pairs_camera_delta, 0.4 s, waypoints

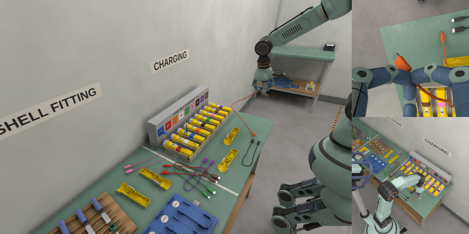R 471 -131 993, 24 79 56, -94 32 -6, 0, tips 0 -6 131, 8 4 132, -8 4 133. Base. Camera 679, -4 -85 -53

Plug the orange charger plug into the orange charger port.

position x=-5 y=-82 z=-47 rotation rx=+0.9 ry=-22.4 rz=-18.9 thumb thumb_x=+0 thumb_y=+7 thumb_z=-5 index index_x=-13 index_y=-7 index_z=-10 middle middle_x=+13 middle_y=-7 middle_z=-11 | base forward=+0 left=+0 turn_left=+0.0
